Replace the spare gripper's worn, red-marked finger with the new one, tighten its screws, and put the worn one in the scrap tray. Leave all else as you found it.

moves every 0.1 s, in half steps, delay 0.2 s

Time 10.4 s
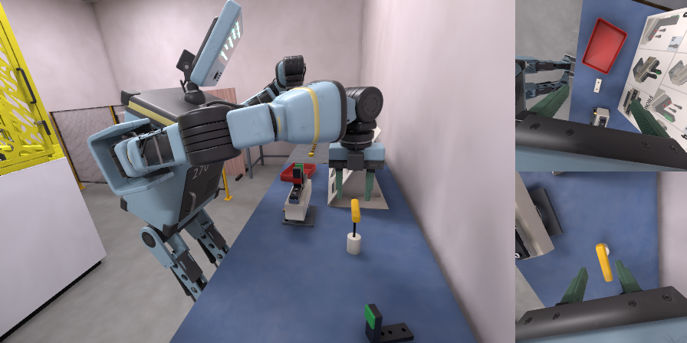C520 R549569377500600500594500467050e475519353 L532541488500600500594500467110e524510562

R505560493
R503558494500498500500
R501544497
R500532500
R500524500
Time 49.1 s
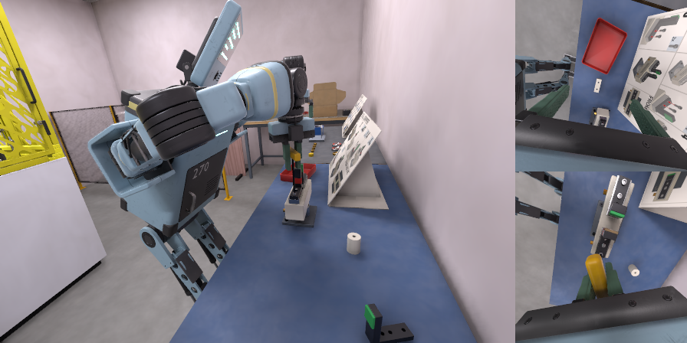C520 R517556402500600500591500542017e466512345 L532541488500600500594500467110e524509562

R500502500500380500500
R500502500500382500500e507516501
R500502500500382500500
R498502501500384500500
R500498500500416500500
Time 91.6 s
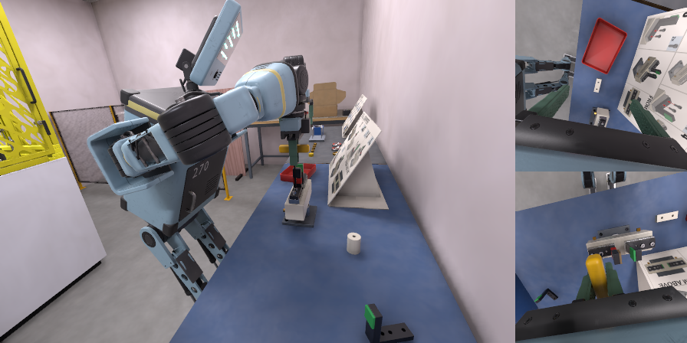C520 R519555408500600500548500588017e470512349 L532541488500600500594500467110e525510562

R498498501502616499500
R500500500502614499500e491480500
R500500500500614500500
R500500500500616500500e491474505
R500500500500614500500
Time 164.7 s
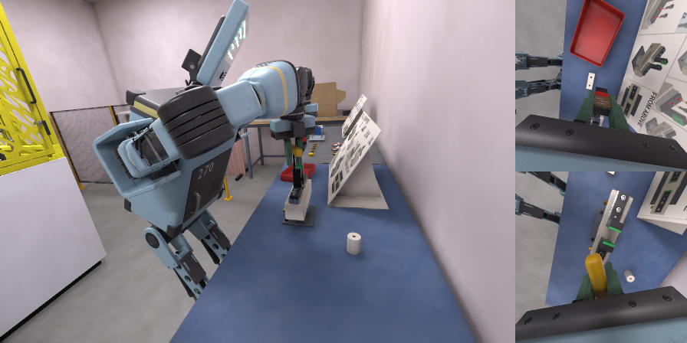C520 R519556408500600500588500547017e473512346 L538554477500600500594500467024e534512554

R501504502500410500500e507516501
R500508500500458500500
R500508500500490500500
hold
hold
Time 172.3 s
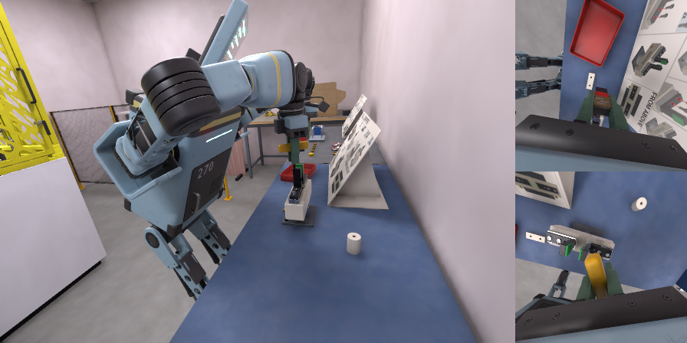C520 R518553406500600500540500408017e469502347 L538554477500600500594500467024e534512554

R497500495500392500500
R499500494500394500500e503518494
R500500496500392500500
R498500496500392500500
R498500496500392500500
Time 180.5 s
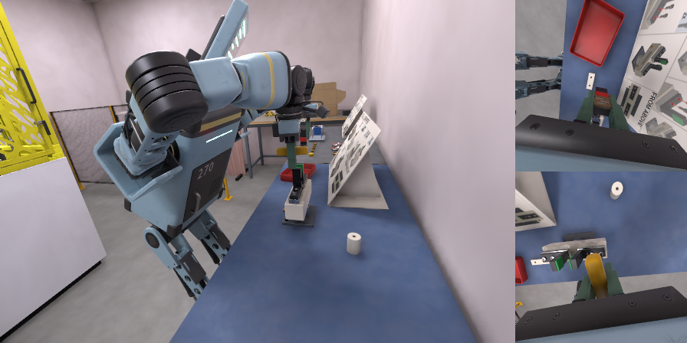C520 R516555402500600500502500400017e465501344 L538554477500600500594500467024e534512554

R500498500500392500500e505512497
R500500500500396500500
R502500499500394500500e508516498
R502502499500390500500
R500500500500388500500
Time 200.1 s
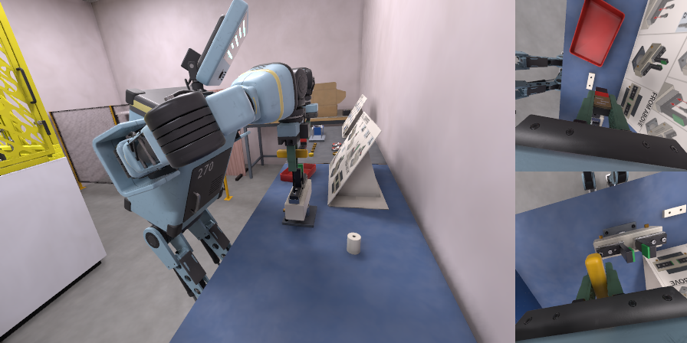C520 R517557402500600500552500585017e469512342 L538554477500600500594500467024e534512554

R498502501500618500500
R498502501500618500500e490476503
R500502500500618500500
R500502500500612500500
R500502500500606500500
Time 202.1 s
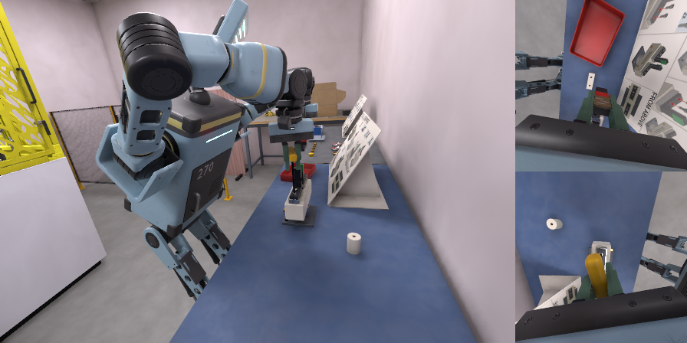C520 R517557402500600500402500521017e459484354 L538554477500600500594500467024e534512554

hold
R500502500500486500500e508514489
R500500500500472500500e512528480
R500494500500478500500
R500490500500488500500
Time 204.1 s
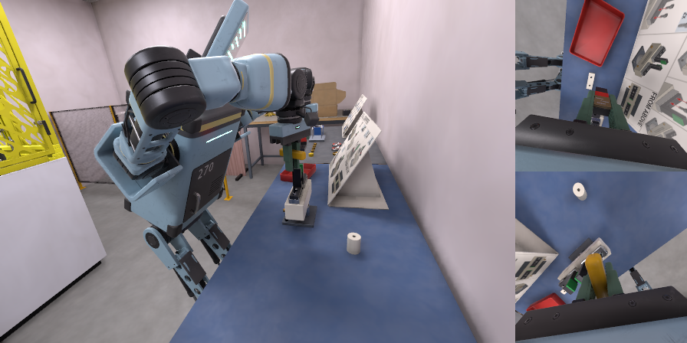C520 R516557402500600500418500442017e463496346 L538554477500600500594500467024e534512554

R500504500500572500500
R500504500500574500500e494476514
R500504500500570500500
R500504500500546500500
hold
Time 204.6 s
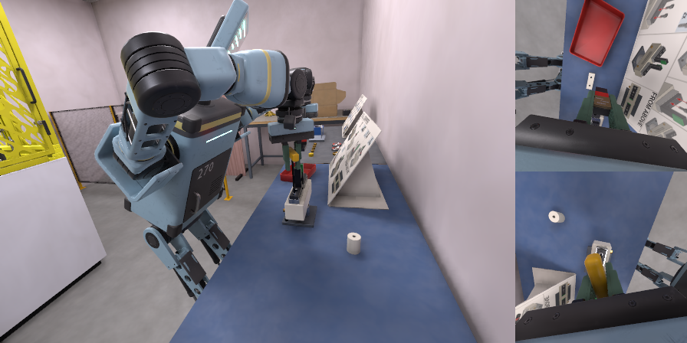C520 R517557402500600500400500502017e462491349 L538554477500600500594500467024e534512554

hold
R500502500500486500500
R500502500500468500500
R500502500500474500500
hold
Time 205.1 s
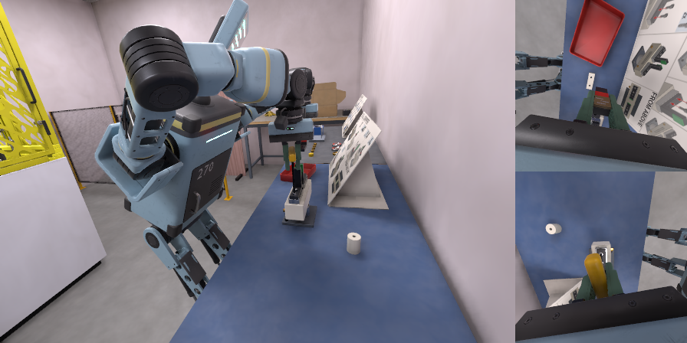C520 R517557402500600500400500506017e462491349 L538554477500600500594500467024e534512554

R500502500500496500500
hold
hold
R500490500
R503476496500492500500
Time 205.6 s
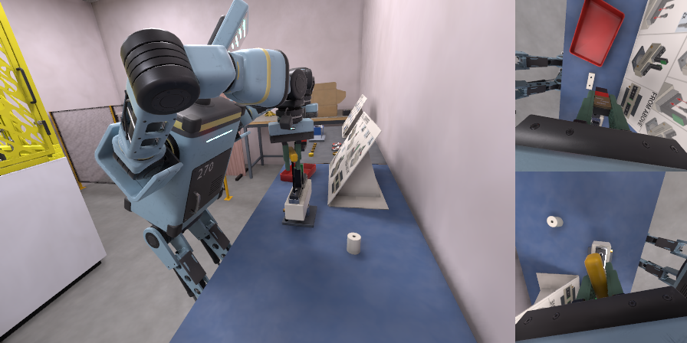C520 R517557402500600500400500499017e462492349 L538554477500600500594500467024e534512554

R515470485500456500500
R529474474500416500500
R539490466500400500500
R542504465500398500500
R541512465498398501500
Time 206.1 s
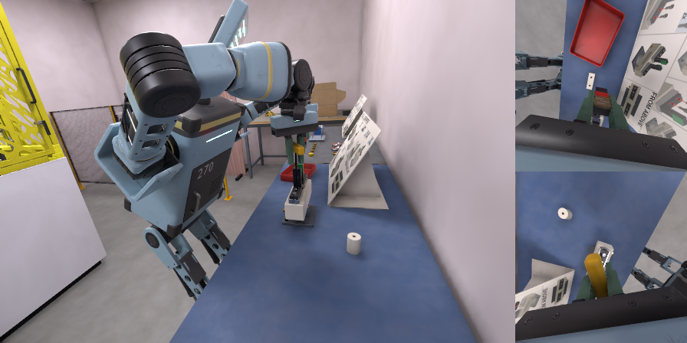C520 R521551399500600500410500457017e464496347 L538554477500600500594500467024e534512554

R539514466499398498500
R540514468499400498500
R539514466499400498500
R539514466499400498500
R539514466500402500500e516522505
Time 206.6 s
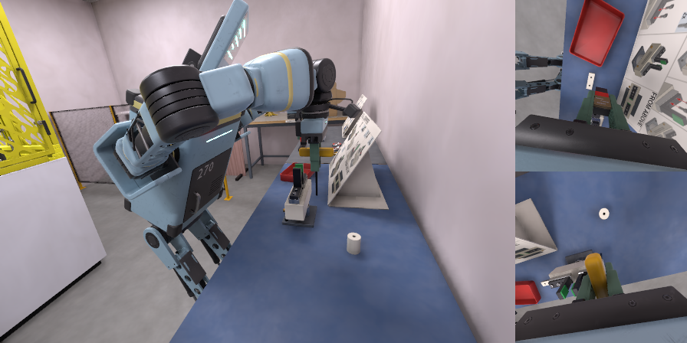C520 R532554389500600500483500401017e470507345 L538554477500600500594500467024e534512554

R538514469500404500500
R536516470499402498500
R536520470499400498500
R535528468500410500500
R534538471500420500500
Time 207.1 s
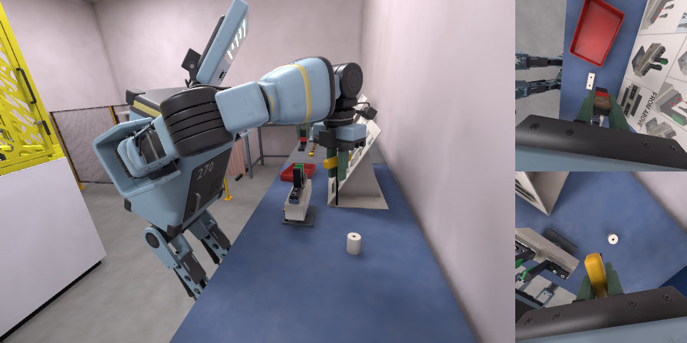C520 R543559380500600500569500427017e474514347 L538554477500600500594500467024e534512554

R527548477500446500500
R516550487
R506536495499496498500
R502514499
hold
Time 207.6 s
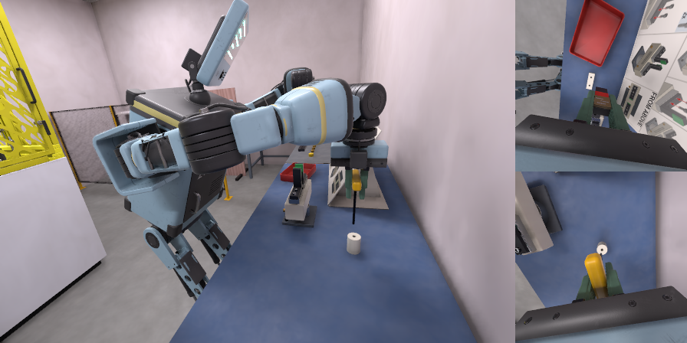C520 R550570375499600500595501469017e478521348 L538554477500600500594500467024e534512554

hold
R500514500
R500526500
R497526499
R500516500
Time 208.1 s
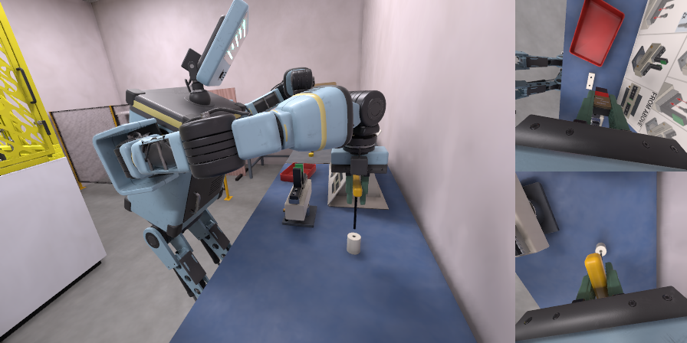C520 R550573375500600500595500469017e478523347 L538554477500600500594500467024e534512554

R500514500
R500512500
R500508500
hold
hold
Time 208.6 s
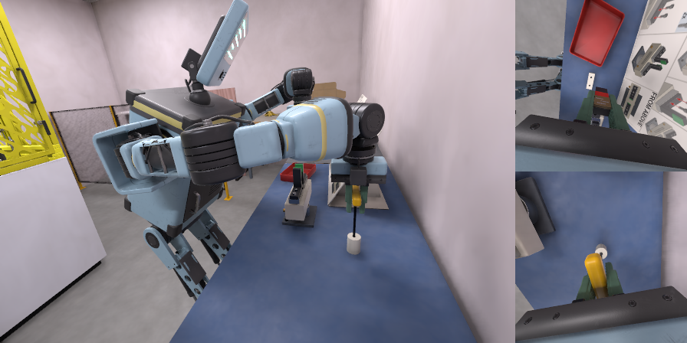C520 R550577374500600500595500469017e477525347 L538554477500600500594500467024e534512554

hold
R500524500
R500546500e501514497
R499550498
R500536500500500500533
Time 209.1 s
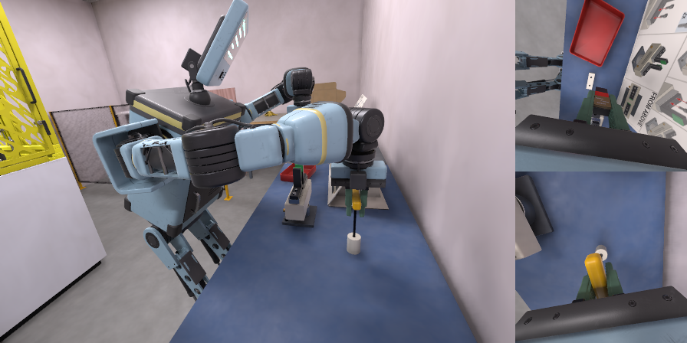C520 R550583375500600500595500469017e478526347 L538554477500600500594500467024e534512554

R500520500
hold
hold
hold
hold
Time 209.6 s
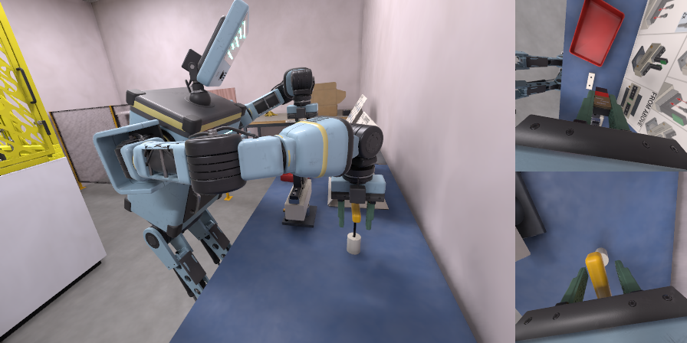C520 R550588374500600500595500469050e478529346 L538554477500600500594500467024e534512554

hold
hold
R500474500 L505482518
R500446500 L510466537
R499426503 L514468562
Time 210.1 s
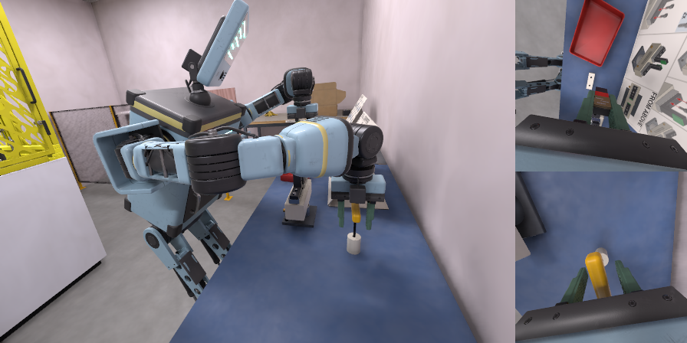C520 R550586374500600500595500469050e478528346 L538553479500600500594500467024e533512555

R492422502 L518480578
R473416496 L522488586
R444418488 L521492584e461520559
R415434479 L515494569e466516547
R392452475 L511494553e475512531
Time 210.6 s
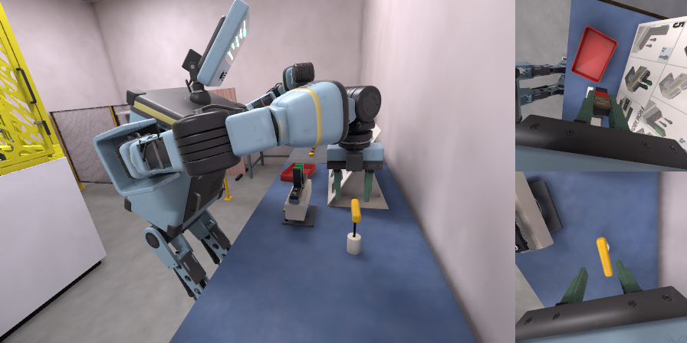C520 R544564373500600500595500469050e472517343 L544547499500600499594500467024e524517570

R384464472 L508496528
R382466473
R388468475 L500500500
R396470477e414494464
R419476483
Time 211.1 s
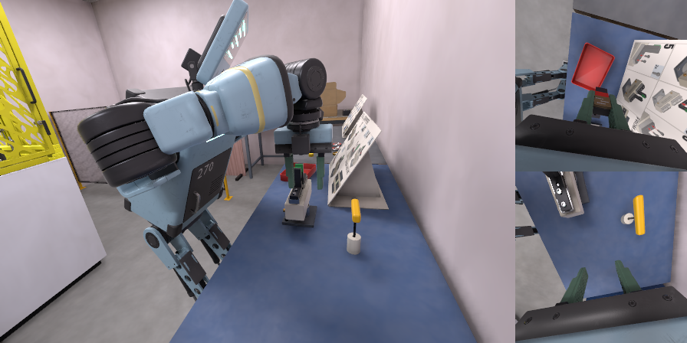C520 R513553366501600500595499469050e448514328 L545547506500600500594500467024e521519575

R443484489
R472492494
R492498497 L502500499
hold
hold
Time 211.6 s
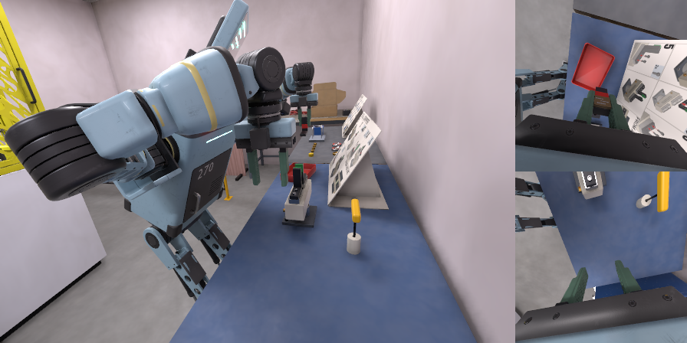C520 R500549364500600500595500469050e437514324 L545547506500600500594500467024e521519575

B499500500
B491499500
B479499500
B472499500
R490496503 B476499500
hold
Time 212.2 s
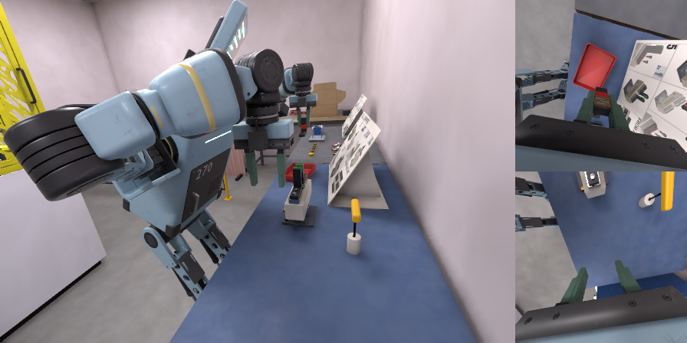C520 R496550365500600500595500469050e430514326 L541547507500600500594500467024e514519577

hold
hold
hold
hold
hold
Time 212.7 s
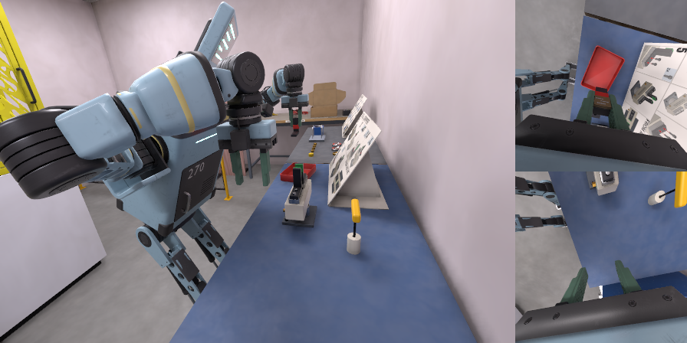C520 R492550366500600500595500469050e428514327 L537547509500600500594500467024e512519578

hold
hold
hold
hold
L502528504
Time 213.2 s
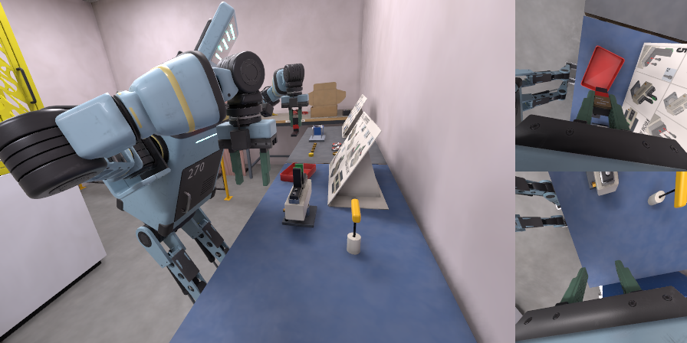C520 R491549367500600500595500469050e427514327 L536547509500600500594500467024e511519578

L505560506
L508590512
L509610513
L507622514
L506622512e488532515
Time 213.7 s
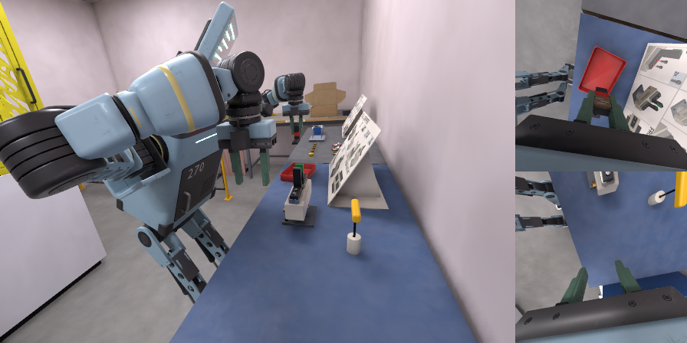C520 R491549367500600500595500469050e427514327 L537562511500600500594500467024e509527582

L505612509
L503596505
L499570503502500499500
L499544503
L500526500
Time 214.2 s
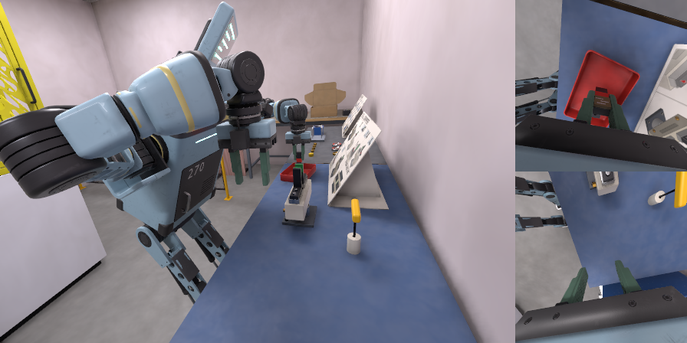C520 R491549367500600500595500469050e427514327 L538592513500600500594500467024e507534584

L500518500500500500526
L500510500
L500504500
hold
hold
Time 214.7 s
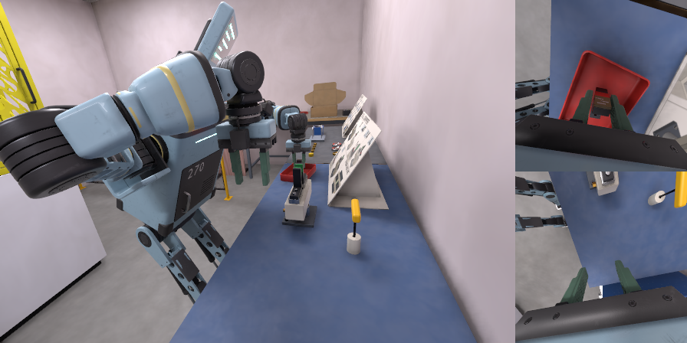C520 R491549367500600500595500469050e427514327 L538597513500600500594500467045e508535584

hold
L500478500
L500454500
L500428500
L499406498
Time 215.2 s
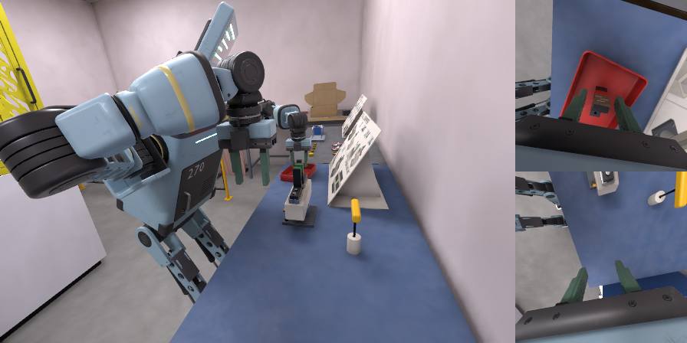C520 R491549367500600500595500469050e427514327 L538593513500600500594500467050e507534584

Re500500500 L501394497498500501500e501468497
L502394499e503464492
L500410500
L499440498
L500470500
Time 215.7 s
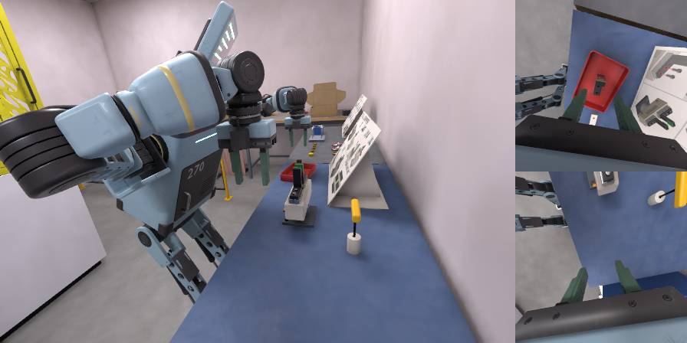C520 R491549367500600500595500469050e427514327 L538566513500600500594500467050e508527583

L500490500
hold
hold
hold
hold
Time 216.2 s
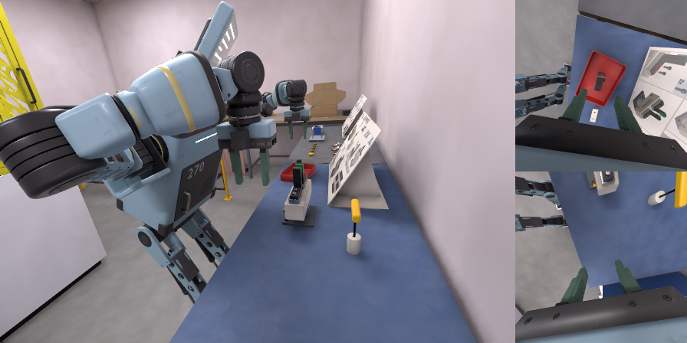C520 R491549367500600500595500469050e427514327 L538562513500600500594500467050e508526582

hold
hold
hold
hold
hold
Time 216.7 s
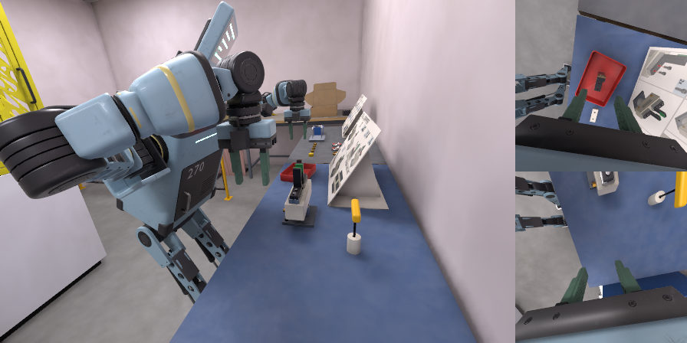C520 R491549367500600500595500469050e427514327 L538562513500600500594500467050e508526582

done
